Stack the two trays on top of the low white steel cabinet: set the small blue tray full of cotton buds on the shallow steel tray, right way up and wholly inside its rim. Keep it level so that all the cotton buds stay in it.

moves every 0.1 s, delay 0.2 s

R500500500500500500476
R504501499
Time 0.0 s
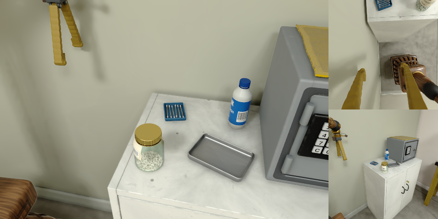C536 R413610490500600500488500401140

R511502497
R524505493500499499500
R537509490500498497500
R546511488499497497500
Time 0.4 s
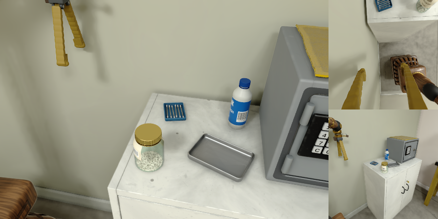C536 R417611489500600500488500401140

R550511487499497497500
R552513486499498496500
R552513486499498496500
R552513487499497496500
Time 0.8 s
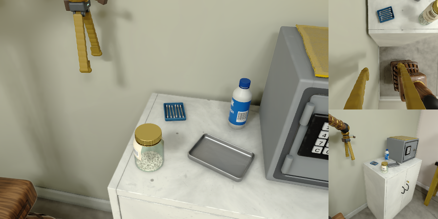C536 R437616484503600500492501400116

R552514487499497495500
R552514486499498495500
R551514486500498496500
R551515487500497496500
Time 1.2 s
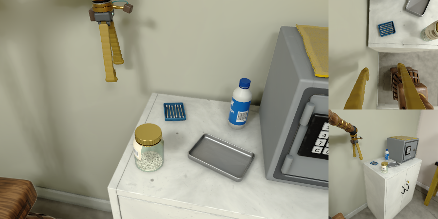C536 R460622478507600500496500400116

R551516487499497495500
R551518487499497495500
R550518487499497496500
R549520486500498496500
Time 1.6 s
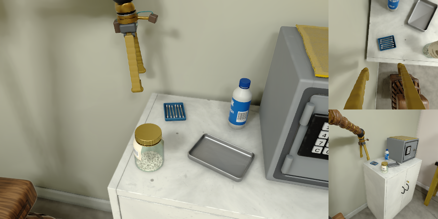C536 R482629472511599501501500400116

R549521487500498495500
R546524488499497495500
R542526489499497496500
R532524491500498497500
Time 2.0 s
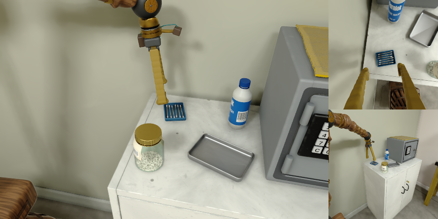C536 R504638466515599501504501400116

R519519496500499497500
R509511498
hold
hold
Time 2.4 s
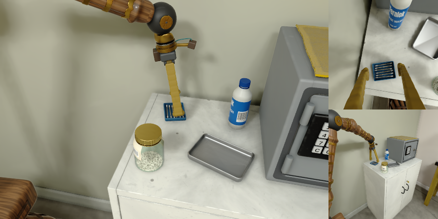C536 R516648463518598501507500400116

hold
hold
R499505500
R499511500
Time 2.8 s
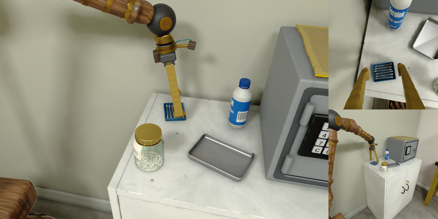C536 R516648463519598501507500400116

R500514500
R500513501
R500511501
R500509500
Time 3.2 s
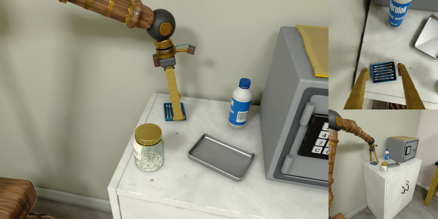C536 R516653463519598501507500400116

R500505499
hold
R500500500
R500500500500500500482
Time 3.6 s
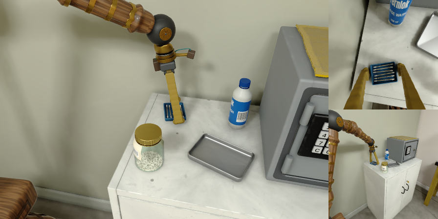C536 R516656463519598501507500400116

hold
hold
hold
hold
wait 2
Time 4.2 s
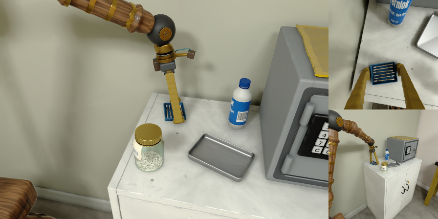C536 R516656463519598501507500400107

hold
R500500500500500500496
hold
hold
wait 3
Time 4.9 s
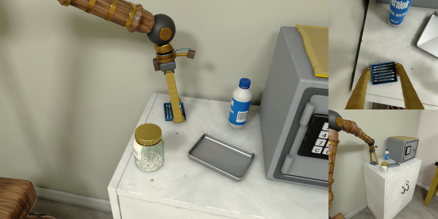C536 R516656463519598501507500400101

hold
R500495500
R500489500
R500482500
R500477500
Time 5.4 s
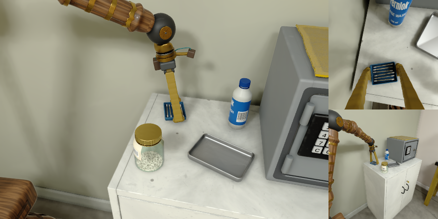C536 R516655463519598501507500400101

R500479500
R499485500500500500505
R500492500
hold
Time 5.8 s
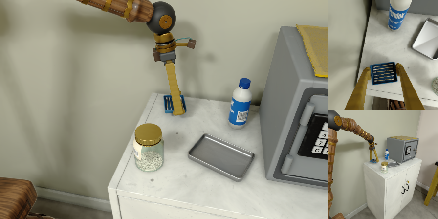C536 R516647463519598501507500400102

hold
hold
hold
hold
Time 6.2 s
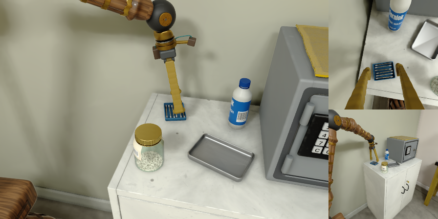C536 R516645463519598501507500400102

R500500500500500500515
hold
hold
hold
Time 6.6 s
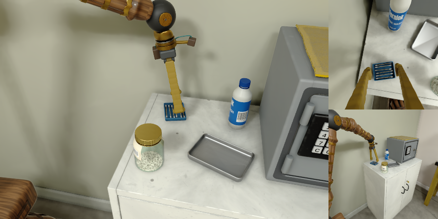C536 R516645463519598501507500400097

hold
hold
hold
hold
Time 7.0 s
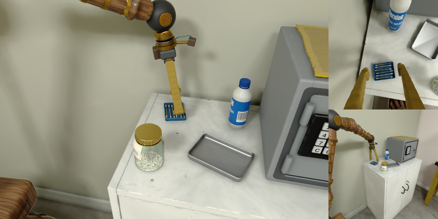C536 R516645463519598501507500400117

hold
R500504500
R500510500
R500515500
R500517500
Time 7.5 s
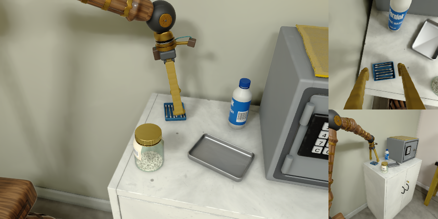C536 R516647463519598501507500400117

R500516500
R500513500
R500510500
R500507500
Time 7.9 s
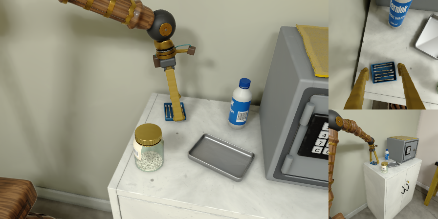C536 R516654463519598501507500400117

R500504500
hold
hold
R500499500500500500481
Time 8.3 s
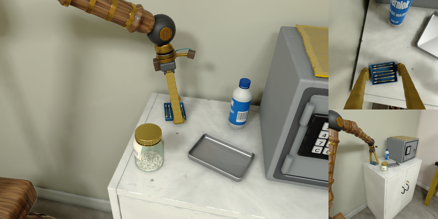C536 R516656463519598501507500400117

hold
hold
hold
hold
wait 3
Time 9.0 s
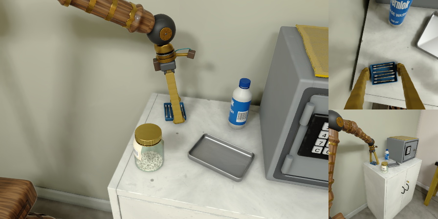C536 R516656463519598501507500400109

hold
R500500500500500500495
hold
hold
hold
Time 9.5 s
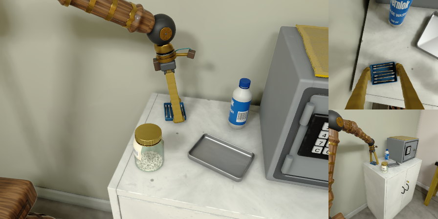C536 R516656463519598501507500400101

hold
hold
R500495500
R500489500
R500482500
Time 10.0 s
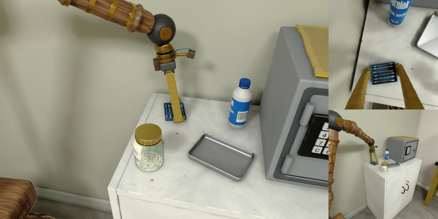C536 R516656463519598501507500400101

R500477500
R500479500
R499486499
R500492500
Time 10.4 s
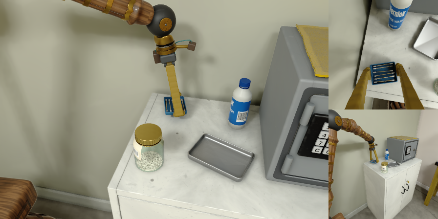C536 R516648464519598501507500400101

hold
hold
hold
R503499494500498500500
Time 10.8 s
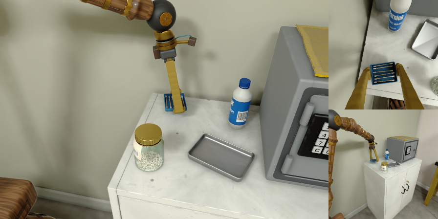C536 R516645464519598501507500400101

R507498488500495500500
R513496478500490500500
R519495469500486500500
R523495462500483500500
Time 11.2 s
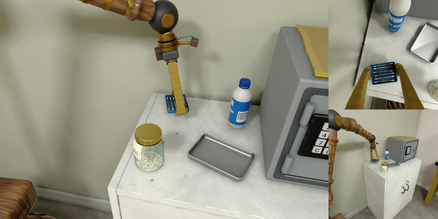C536 R518645460519598503513500401101

R525495459499482499500
R525497457499482499500
R525498457499482499500
R525499458499481500500
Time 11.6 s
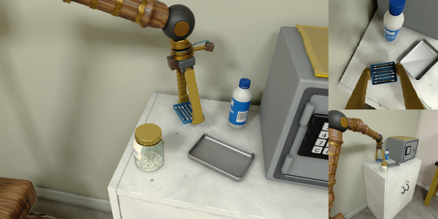C536 R528643443517598508538501408101

R525500458499481500500
R524503458500482499500
R524506458500482499500
R522509461499483499500
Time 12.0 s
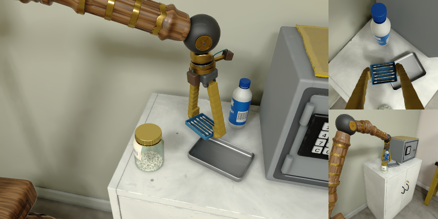C536 R540642424514598513563501422101

R519512466499484500500
R514510476499489499500
R508509486499493499500
R503503494
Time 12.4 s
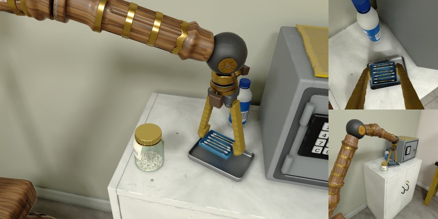C536 R549647408511598516580501440101

hold
R500500500
R500500500
hold
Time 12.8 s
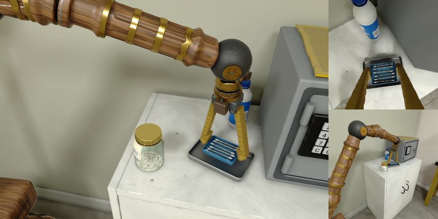C536 R550648406511598516583500444101

hold
R499504500
R499509499
R499511499
R500511499
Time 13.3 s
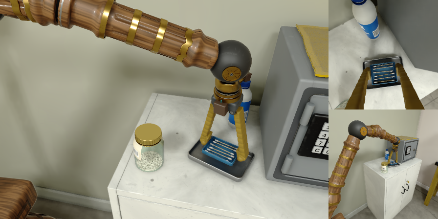C536 R550651406511598516583500444101

R500510500
R500508500500500501510
R500504500500500500509
hold
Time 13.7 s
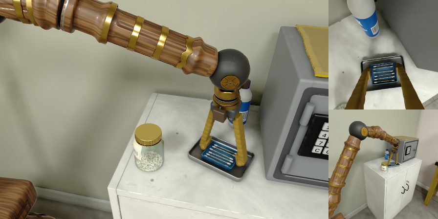C536 R550655406511598516583500444101

hold
hold
hold
R500500500500500500500
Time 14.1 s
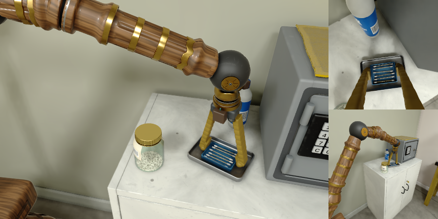C536 R550655406511598516583500444105

hold
hold
R500494500
R499487500
R499476500
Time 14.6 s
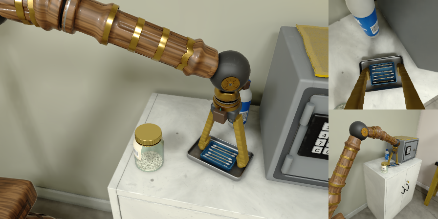C536 R550655406511598516583500444110

R500468500500500500522
R501464500
R500466500
R500473500
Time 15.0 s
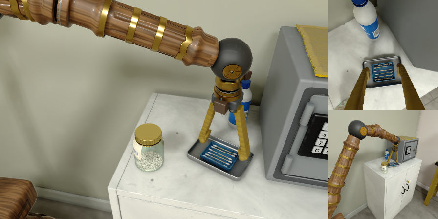C536 R550646406511598516583500444110

R500483500
R500492500
hold
hold
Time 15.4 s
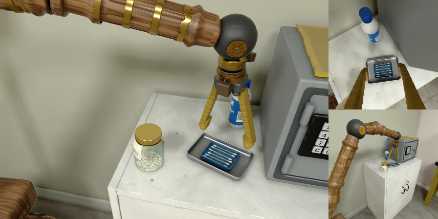C536 R550634406511598516583500444124

hold
hold
hold
hold
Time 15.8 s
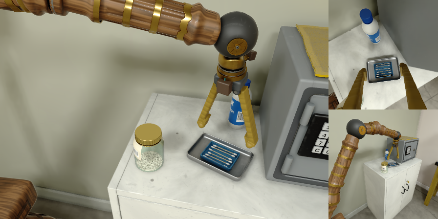C536 R550634406511598516583500444132

hold
hold
hold
hold
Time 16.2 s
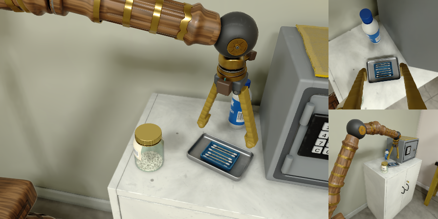C536 R550634406511598516583500444132

done
